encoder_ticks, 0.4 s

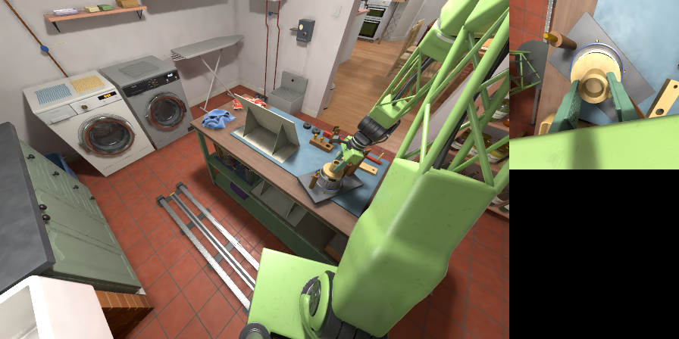R joints 9 28 134 34 25 -136, 602 -25 162, -2 25 -97, 100 9 1, 41. Torso joints 671. Base. Camera 14 213 766, 61 15 -78, 24 -97 0
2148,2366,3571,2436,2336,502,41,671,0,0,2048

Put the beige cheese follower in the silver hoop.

2147,2378,3576,2458,2322,478,32,671,0,0,2048
